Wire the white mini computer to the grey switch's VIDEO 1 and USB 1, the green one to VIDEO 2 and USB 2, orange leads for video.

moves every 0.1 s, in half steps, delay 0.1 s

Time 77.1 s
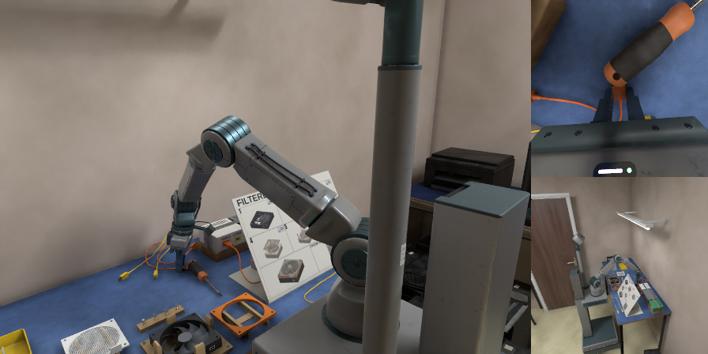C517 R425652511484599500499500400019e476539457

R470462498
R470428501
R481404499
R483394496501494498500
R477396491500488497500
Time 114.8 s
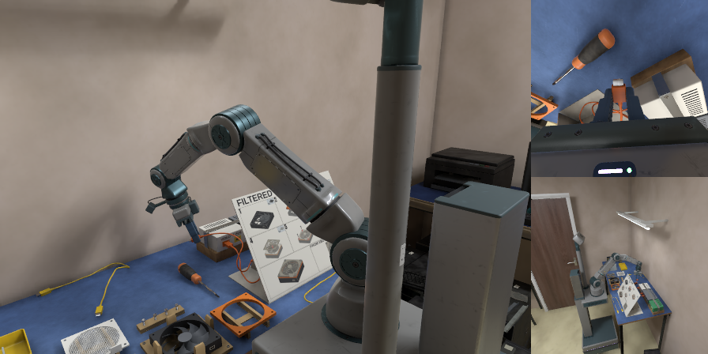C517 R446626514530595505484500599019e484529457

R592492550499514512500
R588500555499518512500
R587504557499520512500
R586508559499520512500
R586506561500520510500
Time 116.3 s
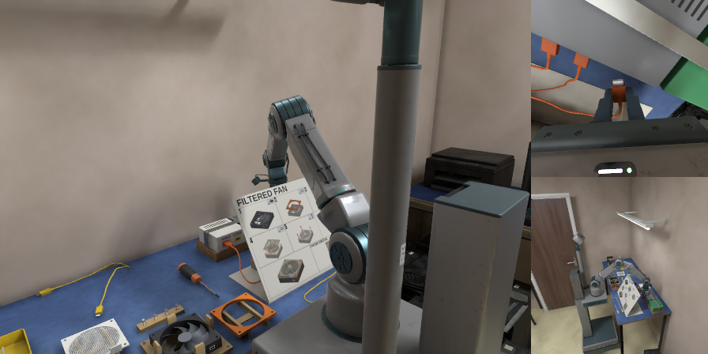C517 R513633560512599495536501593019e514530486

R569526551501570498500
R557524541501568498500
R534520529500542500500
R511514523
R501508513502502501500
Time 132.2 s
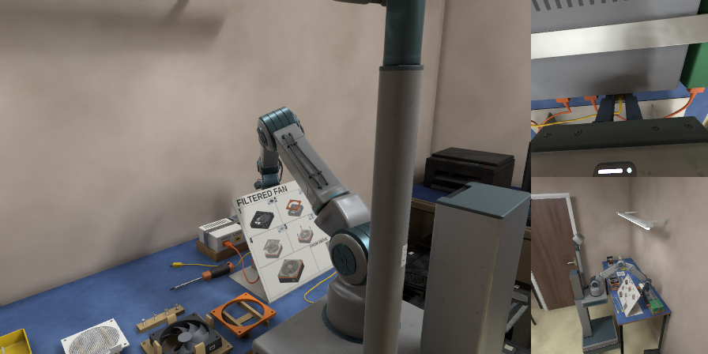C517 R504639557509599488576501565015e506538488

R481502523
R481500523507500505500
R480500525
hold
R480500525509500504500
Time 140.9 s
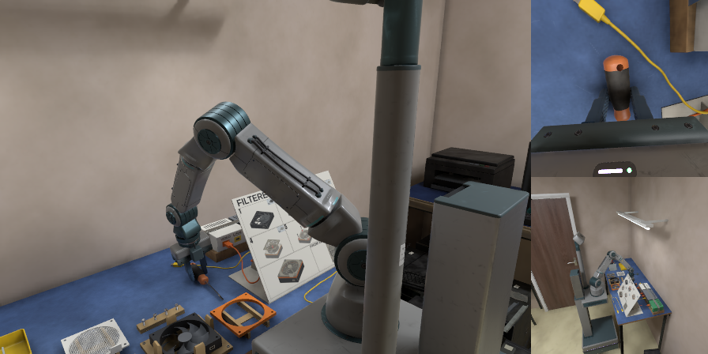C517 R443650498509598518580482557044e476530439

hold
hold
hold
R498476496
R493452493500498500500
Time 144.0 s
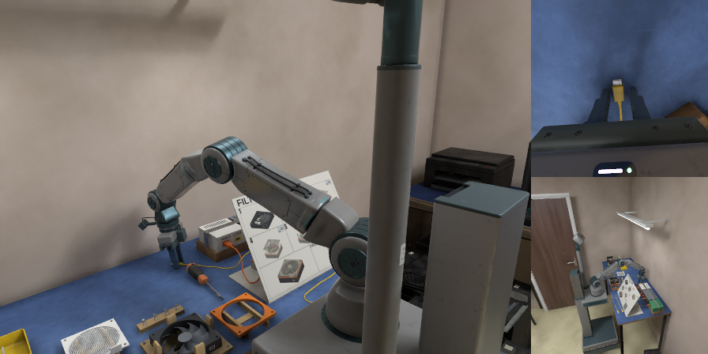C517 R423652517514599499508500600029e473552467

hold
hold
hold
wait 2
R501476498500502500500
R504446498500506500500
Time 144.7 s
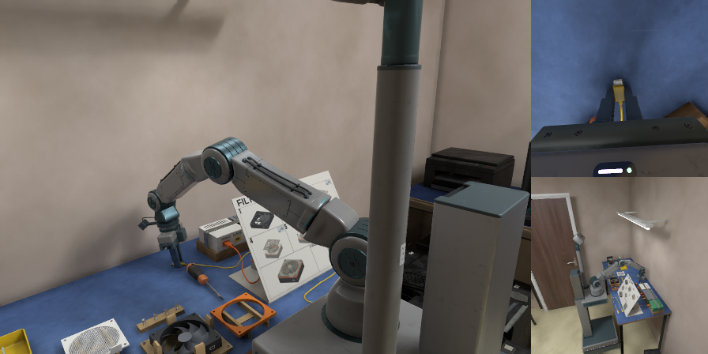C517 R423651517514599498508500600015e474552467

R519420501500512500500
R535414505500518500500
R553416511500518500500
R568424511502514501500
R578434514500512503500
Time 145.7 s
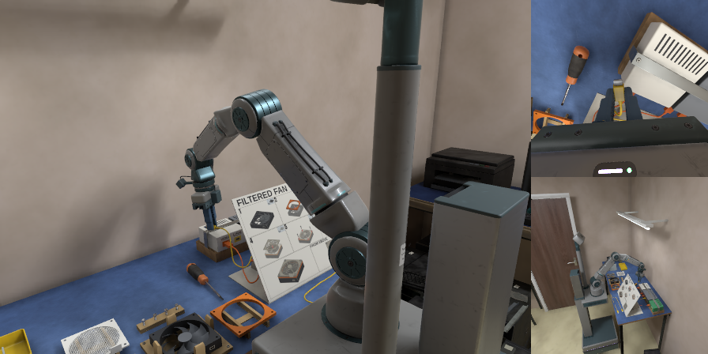C517 R457623524511599496531500595015e495523463

R585546521500538497500
R576550517500562497500
R561552511500570500500
R544550507500562500500
R523538509500538500500
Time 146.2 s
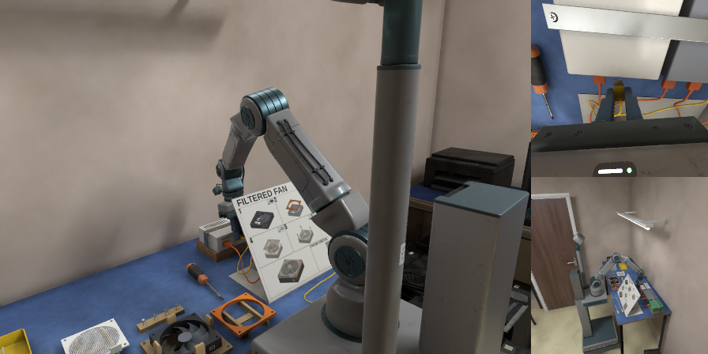C517 R475636527508599491572500569015e498525468

R508526513
R499512509500502500500
R498504503
hold
hold
R497500505
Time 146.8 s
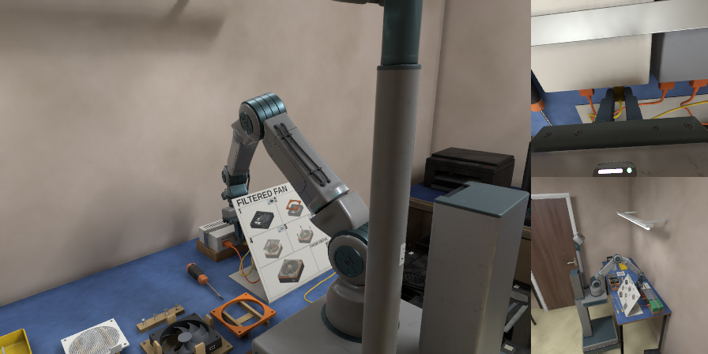C517 R476639529508599490576500565015e497527471

R494500508503498500500
R494500508
R494498508
R493500510
R489500512
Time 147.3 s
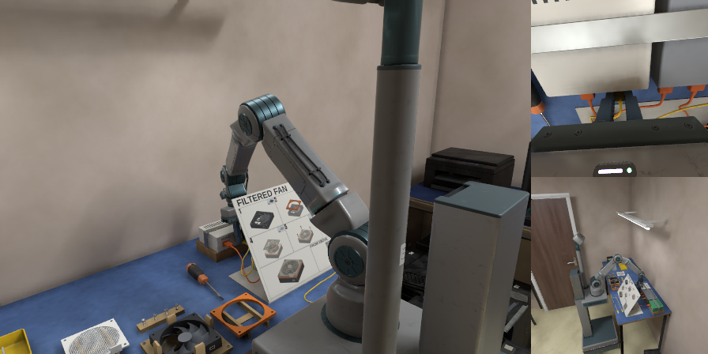C517 R475639531508599491576499565015e496529471

R487500515
R483500520503500502500
R484500518505500503500
hold
hold
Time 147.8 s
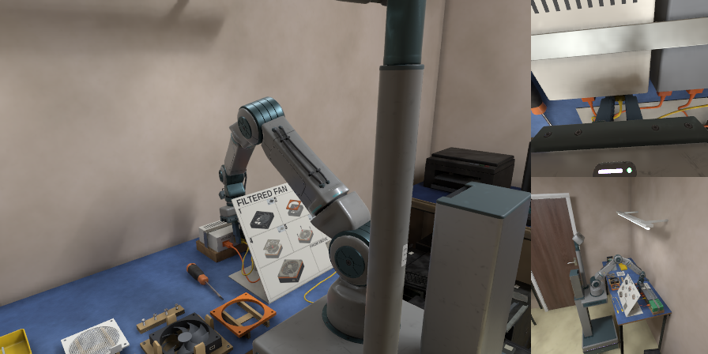C517 R474639532509599490576499565015e495530472

hold
R484500518507500505500
R481500523
R477500525505500506500
R476500527507500507500
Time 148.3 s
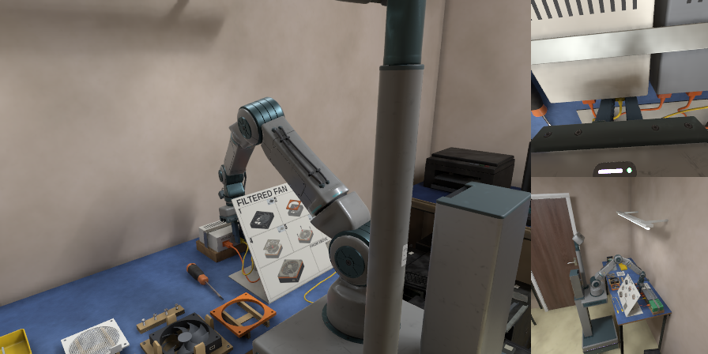C517 R473639532509599491576499565015e495530473

R475500529
hold
hold
R479500527
R488500514507500505500
R499500502505500503500
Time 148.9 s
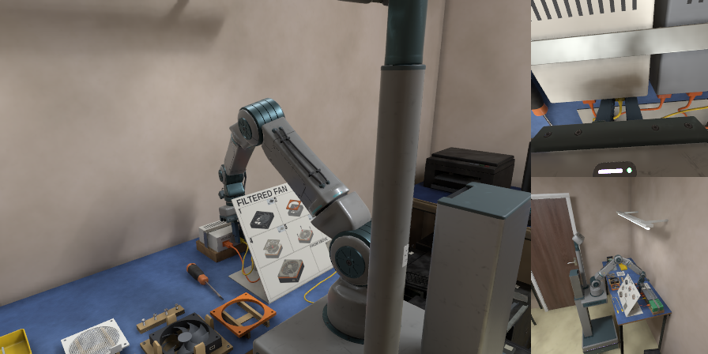C517 R473639532509599490576500565015e495531473

R501500498503500502500
R501500498
hold
hold
hold
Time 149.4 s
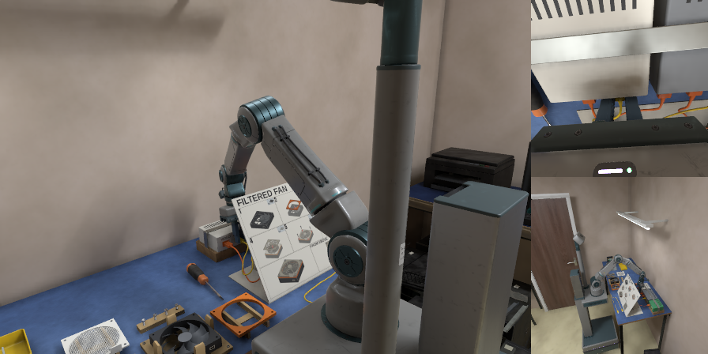C517 R473639532508599491576500565015e496529472

R501500498500500500513
hold
hold
hold
R500494500
R500468500
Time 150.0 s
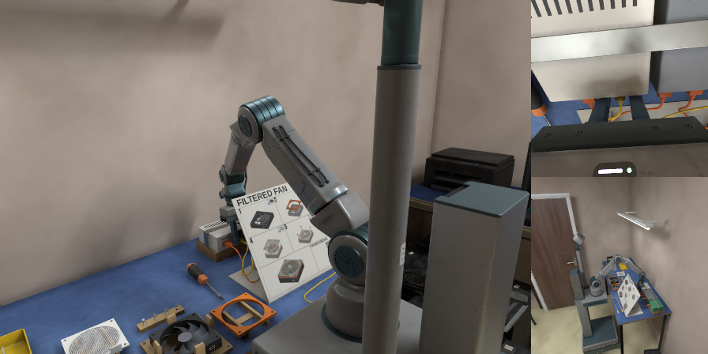C517 R474639532508599491576500565028e496529472

R500438500
R503412500
R506400499
R507394500
R509394501e522468469
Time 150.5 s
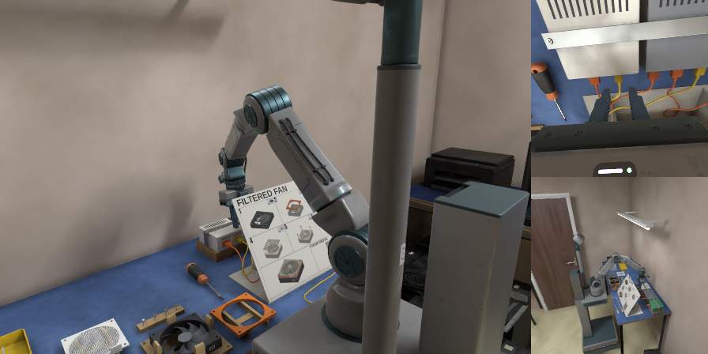C517 R474619532508599491576500565028e502520465

R509394504
R513394506500504500500
R519394508500512500500
R524396507500518500500
R535404503502524501500
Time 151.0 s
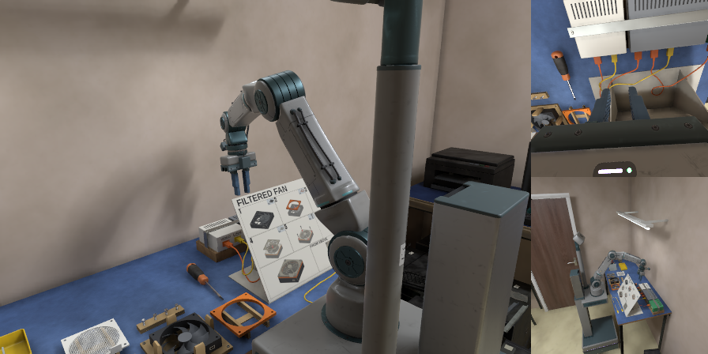C517 R477594533507599491579500562028e507514460

R551412497502528501500
R572432485502530501500
R586456475503530500500
R595480470503532500500
R599496467502534501500
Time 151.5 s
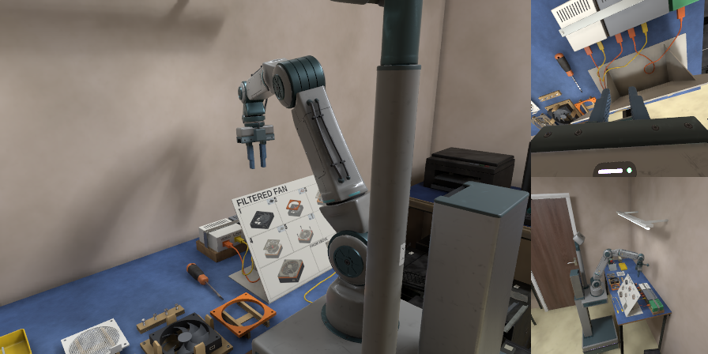C517 R493574531504600492591500541028e518506453

R599506465502534501500
R600508463503536500500
R600510463503536500500
R597512463503538500500
R599516465503538500500
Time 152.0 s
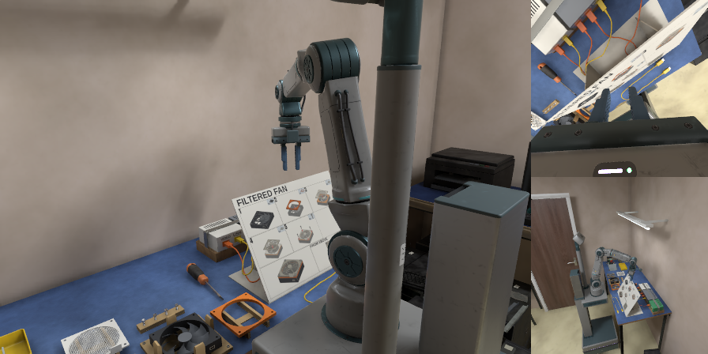C517 R522575520500600494600500506028e537498438

R598524466503538500500
R592540470501536498500
R583554476501536498500
R574570482504536498500
R565580488504536498500
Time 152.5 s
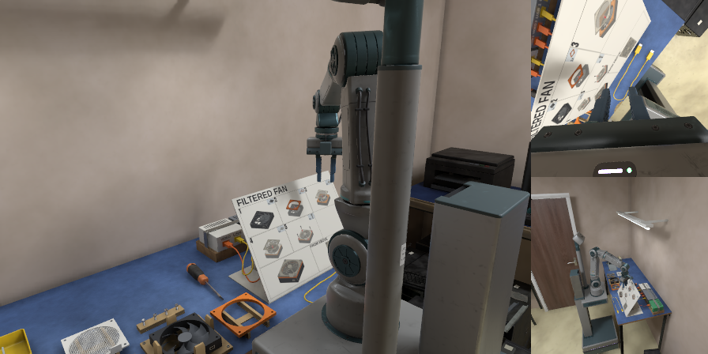C517 R546585513499600496596500472028e545497432

R557588492501534498500
R550594496501532498500
R548596495504530498500
R548594495504530498500
R548594495501528498500e469526578
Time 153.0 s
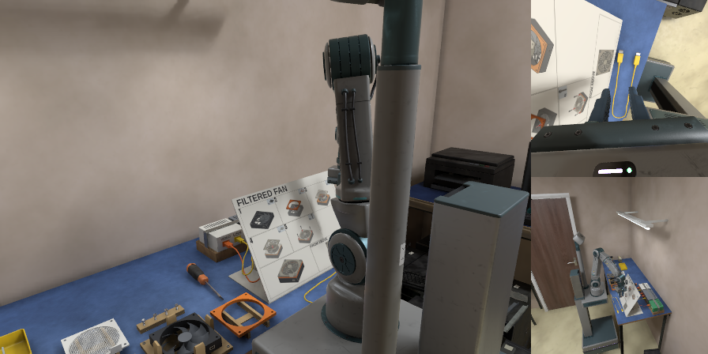C517 R559607511499600498585500447028e540498442

R547594496501524498500e474532585
R542586496501520498500
R536572494503514500500
R525552496
R517534497500502500500
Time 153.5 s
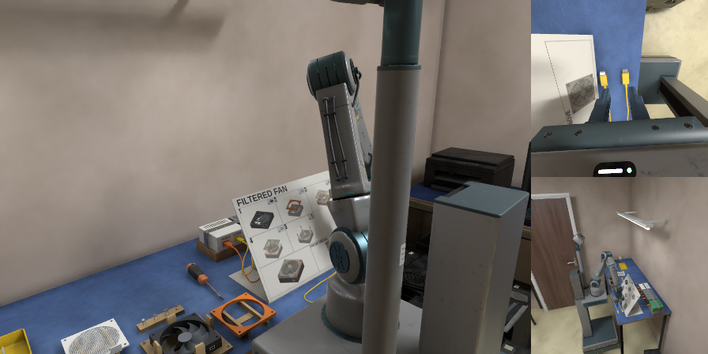C517 R571632509500600500572500430028e537507464

R507516500
hold
hold
hold
hold
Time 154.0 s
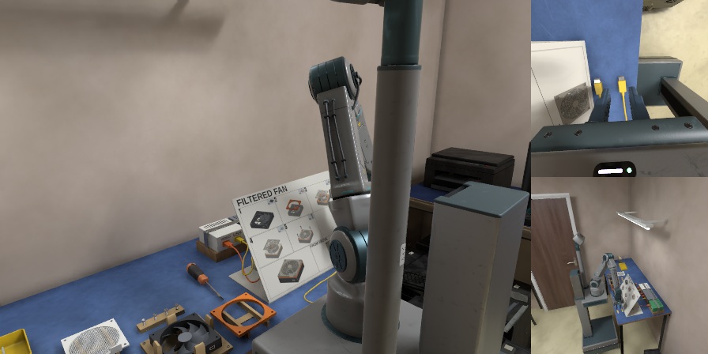C517 R573635509500600500571500430028e537508467

R492524487494498505500
R485550477489498512500
R485566477486498512500
R488566482487498511500
R493556490493500507500
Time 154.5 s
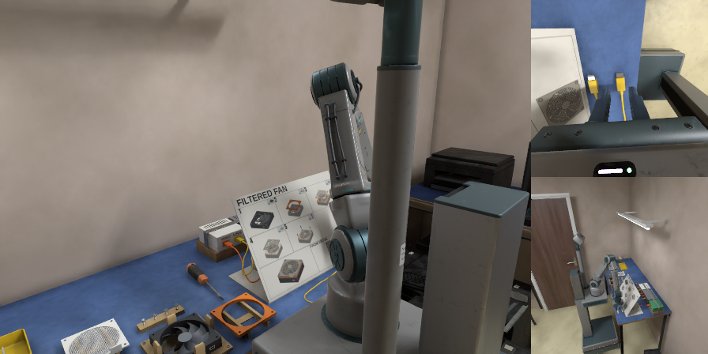C517 R570644506494600493572500431028e540513474

R498542496
R500524500
R500512500
R500508500
R500508500500500500472
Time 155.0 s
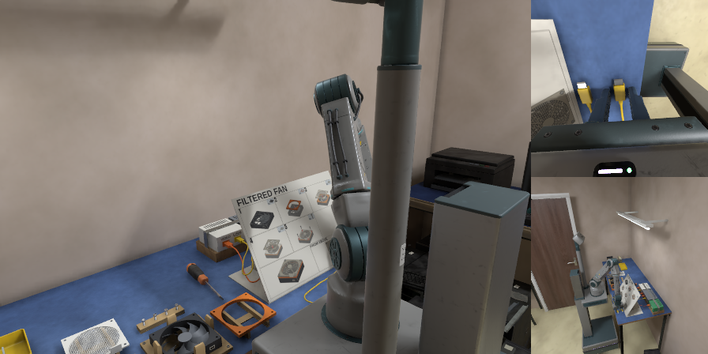C517 R570652504491599490572500431027e543518482

hold
hold
hold
hold
hold
hold
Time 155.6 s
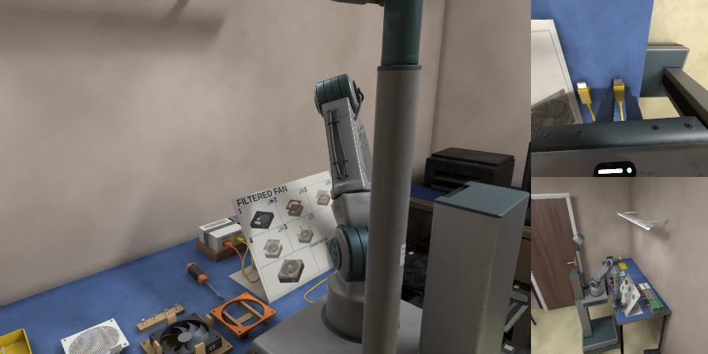C517 R570652504491599490572500431015e543518481

hold
R498476499499494502500
R499440494500484500500
R498408486500464500500
R494396474500444500500
R491394464498430499500
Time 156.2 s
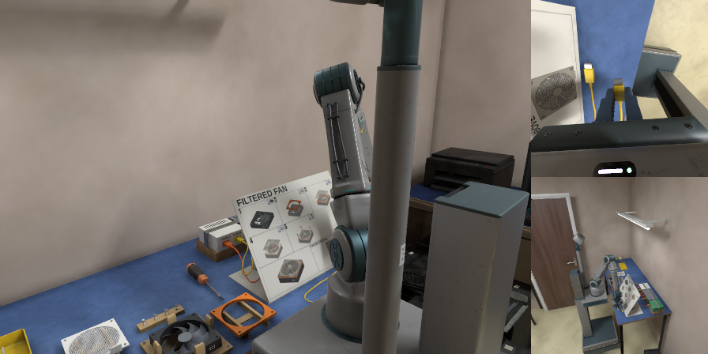C517 R569639502492599489584501445015e541511472

R487396456498422499500
R486398454498420499500
R489398460500424500500
R494396484500436500500
R497400510498452499500
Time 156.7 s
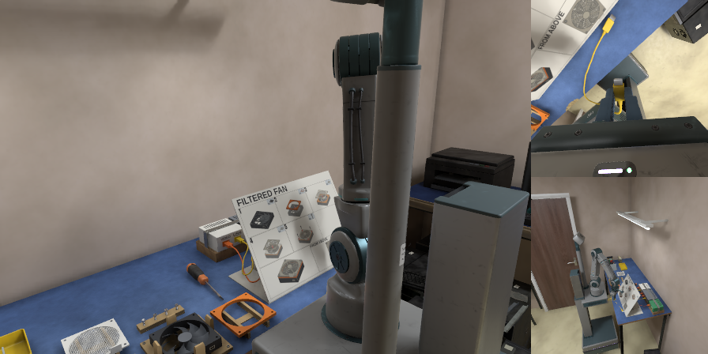C517 R566609492502599488599500515015e548497432

R505422552497472500500
R512446587
R518468606
R520482610500498500500
R520488610
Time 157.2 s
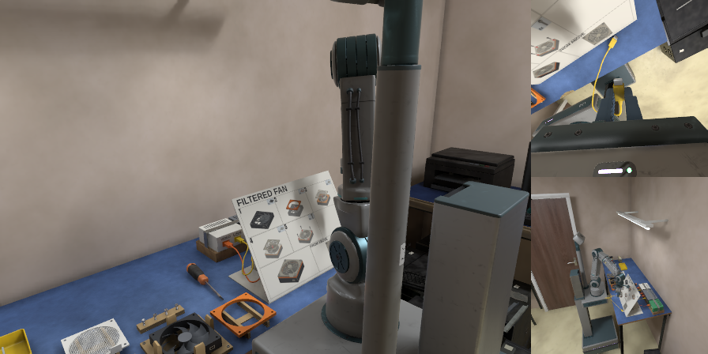C517 R569595510504599486596500528015e544498440

R522488611503496500500
R522488611
R521486608502496501500
R518490609
R512494611500496500500
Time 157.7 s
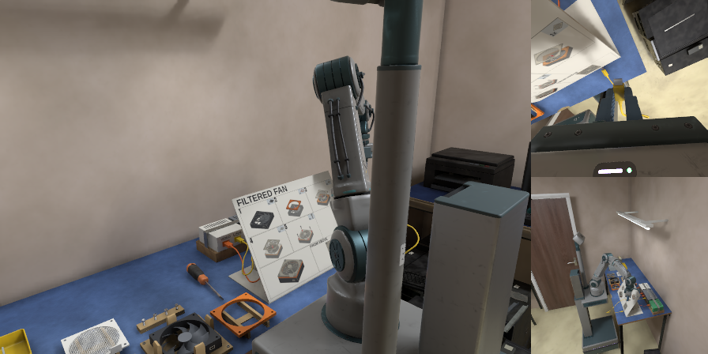C517 R575592542504599487595500531015e540511471

R496506610
R482516605503498500500
R465530598503496500500
R452540588
R437550578502496501500
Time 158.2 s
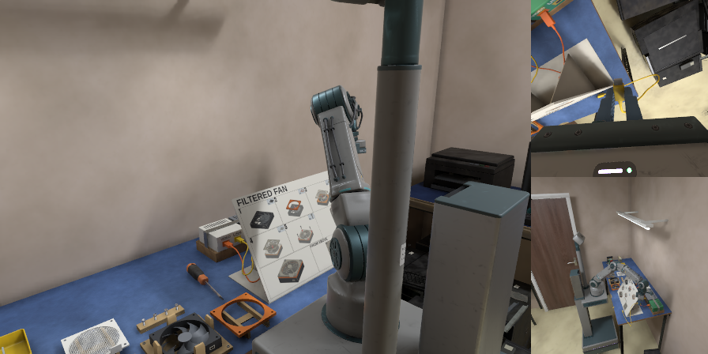C517 R570596567505599487594500534015e541525489

R430554571
R429554565
R427558561500498500500
R422562545500496500500
R415562523e457546516
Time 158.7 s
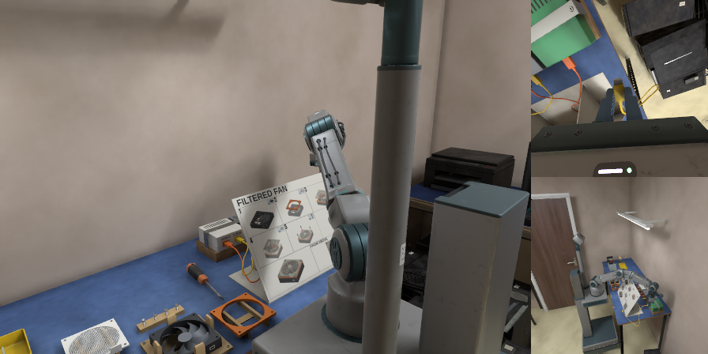C517 R549612585505599487593500536015e537549505

R413558492503498500500
R415556464
R423550443500498500500
R429544430500496500500
R433542425500482500500
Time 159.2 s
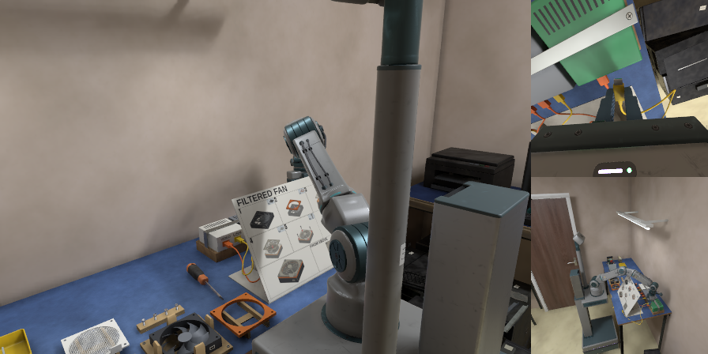C517 R530625578505599488593500538015e524546501

R436542425500468500500
R448544436500458500500
R462542451499458502500
R474532474499474502500
R480522493
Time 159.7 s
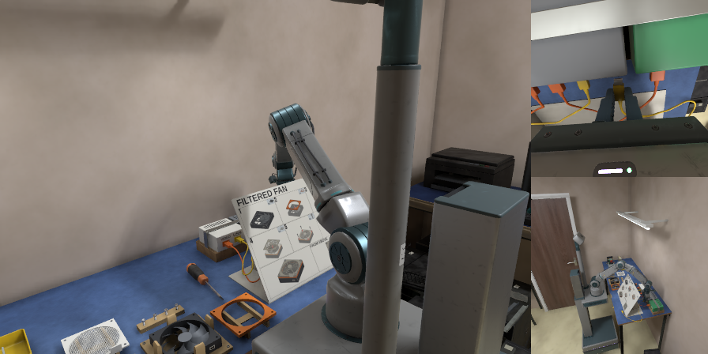C517 R516637561508599490577500564015e513536491

R489512502
R495504504
R499498502500500500500
hold
R500500500
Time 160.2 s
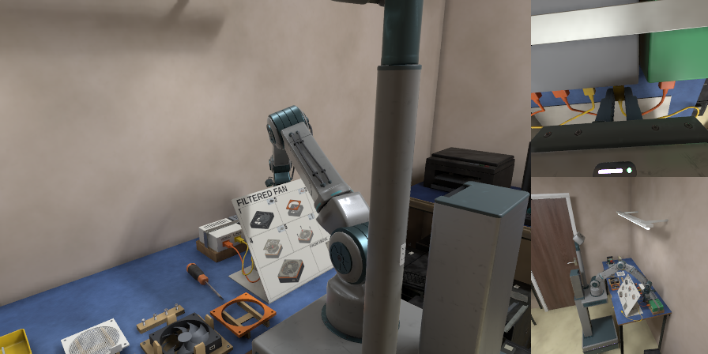C517 R514639562508599490576500565015e513537491

hold
hold
hold
R498500503500500497500
R495500507498500496500
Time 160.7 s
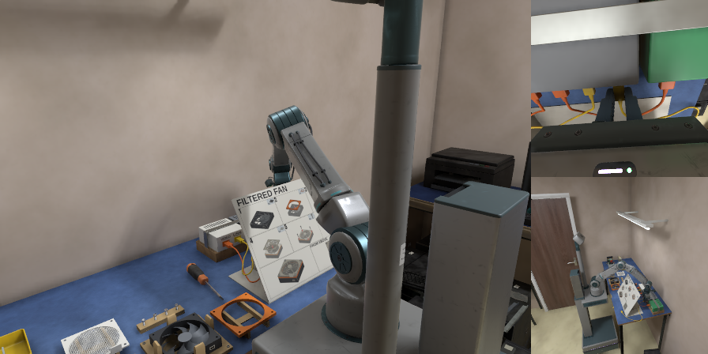C517 R514639562508599490576500565015e513537491

R494500508
R494500508498500499500
R493500510
R489500512
R487500515503500502500
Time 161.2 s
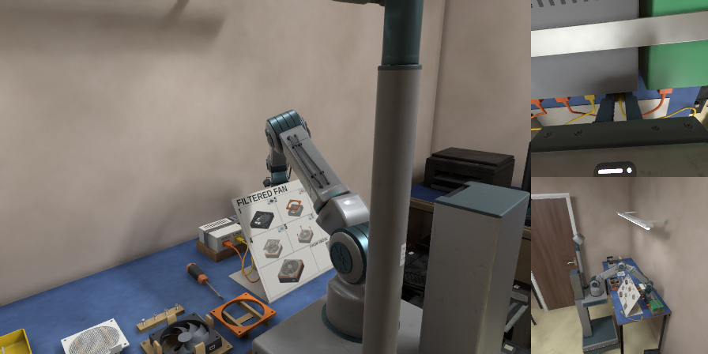C517 R513639563511599488576500565015e512540493

R484502518
R485502521
hold
hold
hold
R485502521507500505500
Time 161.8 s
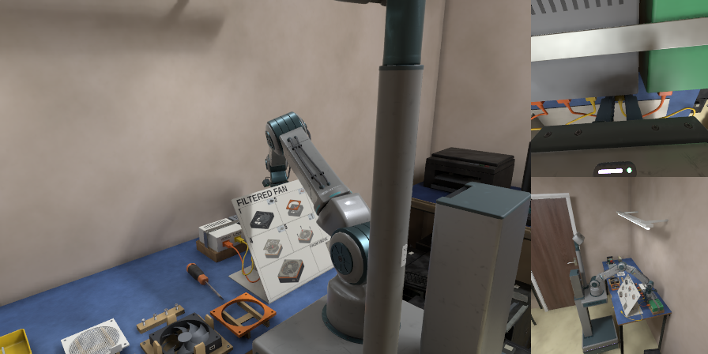C517 R512639564511599487576500565015e511542494

R481502523
R479502527508500506500
R479500527
Re491504499
R479500527509500504500
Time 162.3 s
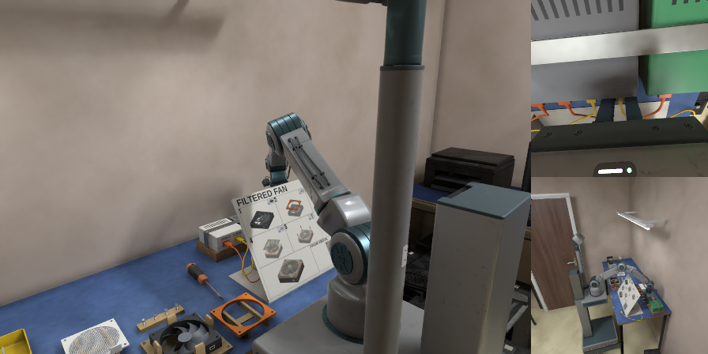C517 R512639565510599487576501565015e511543494

hold
R481500523
R489500512506500502500
R500500500503500500500
R504500498
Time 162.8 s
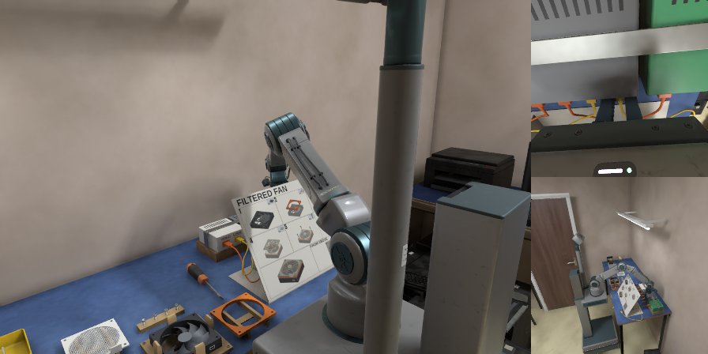C517 R512639565510599488576500565015e510542493

hold
hold
R498500499500500500513
R501500498
hold
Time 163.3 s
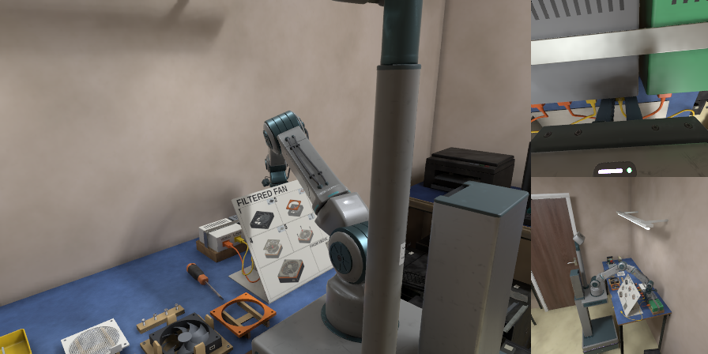C517 R511639565510599489576499565028e510541493

hold
R500494500
R500466500
R498434499
R501406498
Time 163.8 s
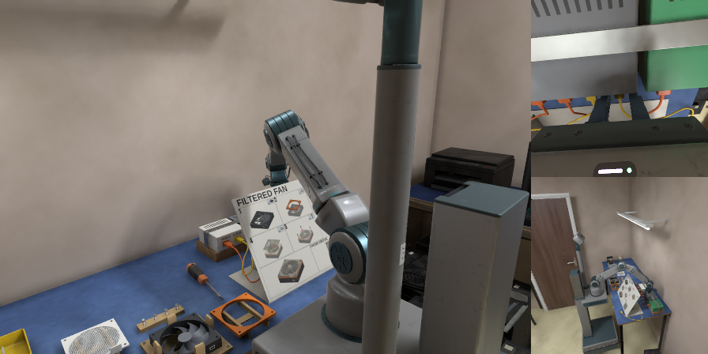C517 R512634565510599489576499565028e511538491

R502394497
R502388497
R502386497498498499500
R504386498500490500500
R507388497500480503500
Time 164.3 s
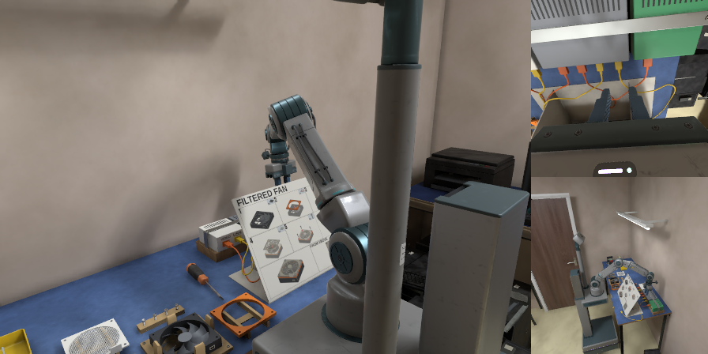C517 R512609564510599489576499565028e515529486

R509390494500472503500
R514392490502466501500
R527402475502460501500
R542416454500456503500e530444440
R559446434502454504500e538436422
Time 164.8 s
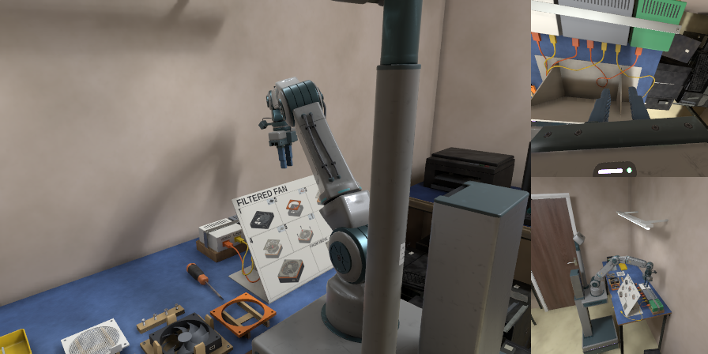C517 R516580561511599493556499583028e521519478

R569476424502452504500e546434410
R575496418499450504500
R575506418499450504500
R573512417499448504500
R573512417500448503500
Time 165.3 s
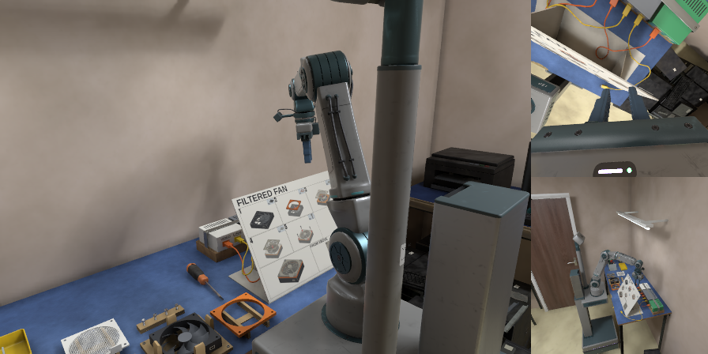C517 R534574542509600499515500599028e533503455

R572518419499448504500
R570528422499448504500
R563550429498448503500
R553570439498448503500
R540590455498450503500
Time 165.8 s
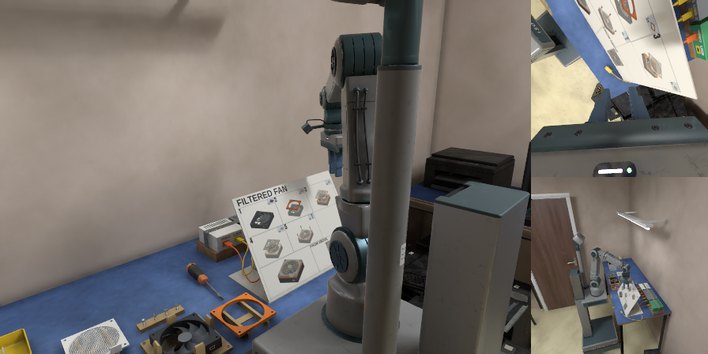C517 R552581521505600502468499595028e545497435

R529600469498452503500
R519608479496454502500
R513610485498456503500
R511610488498460503500
R512608486499464502500
